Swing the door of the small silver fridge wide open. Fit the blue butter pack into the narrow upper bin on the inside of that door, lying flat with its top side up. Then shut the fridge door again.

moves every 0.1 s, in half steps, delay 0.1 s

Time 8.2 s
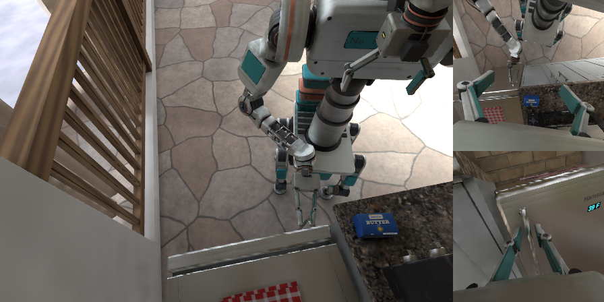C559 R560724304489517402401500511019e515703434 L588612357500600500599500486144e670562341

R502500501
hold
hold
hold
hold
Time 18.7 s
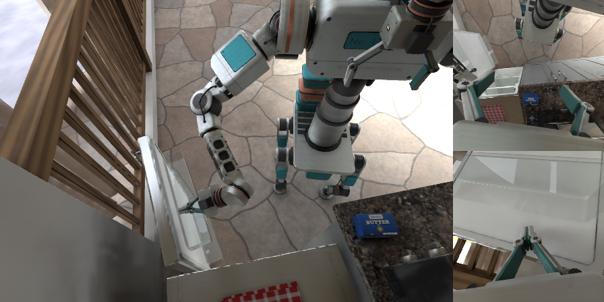C559 R446716316417556496532542415007e472659395 L591609360499600496599501486144e672560343

R595454470470474483540 L541452539483502507500
R591462459470470481540
R601460459477466476540 L510490507
R614452464487464473540e484476506
R629446472499462470540e489476495
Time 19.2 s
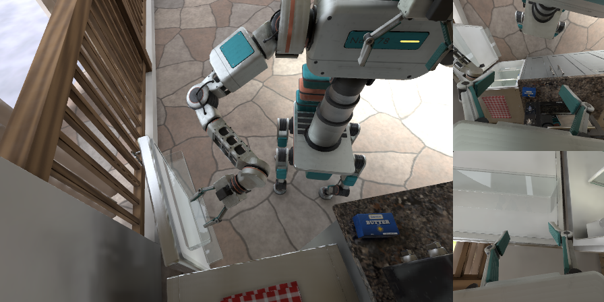C559 R466707311427562471551522417098e468657400 L597601366495599486599503485144e679553347

R636440479505460469528e493474485
R639440484511460468500e498478479
R641438485509458470500
R643438487508458469500
R643438487507456470500
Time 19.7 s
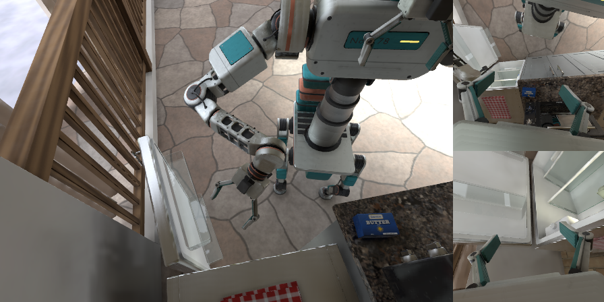C559 R492695306451576457575511435135e467653397 L597601366495599487599503485144e679553347

R644438485504456471500
R643438487501456471500
R643438487497456473500
R643438487494454474500
R643438487493456475500
